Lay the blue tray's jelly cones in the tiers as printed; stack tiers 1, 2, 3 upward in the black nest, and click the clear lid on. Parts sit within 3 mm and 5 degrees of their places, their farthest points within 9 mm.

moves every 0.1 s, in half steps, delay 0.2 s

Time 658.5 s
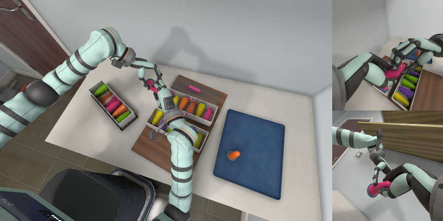C565 R483615326457552574502419558018t513523604i518553605m503554605e498656223 L480617332518584448411492456023t513479604i518444605m504442605e387606320

hold
hold
hold
Rt500507498
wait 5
Lt500495499i500504499m500502499
L496494498t499500500i500501500m500501500
R497494499 Lt500501500i500499500m500499500
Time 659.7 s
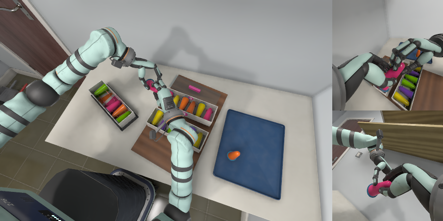C565 R483615326457552574501419558017t513523604i518553605m503554605e498656223 L480617332518584448411492456024t513479604i518444605m503443605e387606320

Lt500502500i500498500m500498500
Lt500502500i500498500m500497500
Lt500503500i500497500m500497500
Lt500504500i500494500m500495500
L497496499t500504500
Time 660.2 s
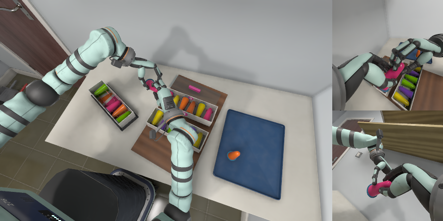C565 R483615326457552574502419558017t513523604i518552605m503554605e498656223 L480617332518584448411492456029t513482604i518441606m503440605e387606320

L497492502
L495486503
L492474510
L490466518
L490466518
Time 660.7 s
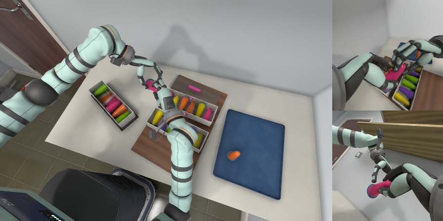C565 R483615326457552574502419558017t513523604i518552605m503554605e498656223 L480614334518584448410492456038t513486604i518436606m503436605e388604320

L491474513
L494482506
L497490502
hold
hold
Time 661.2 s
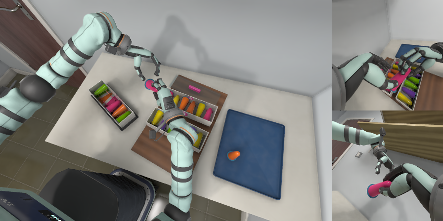C565 R483615326457552574502419558017t513523604i518552605m503554605e498656223 L478609337518584448411492456038t513486604i518436606m503436605e389599320

R498488497 Lt500499500i500501500
R497480492 Lt500494499i500504499m500502499
R494472475501498494500 Lt500498500i500502500m500502500
R494466457503494486500 Lt500496500i500503500
R490468437504492481500 Lt500501500i500499500
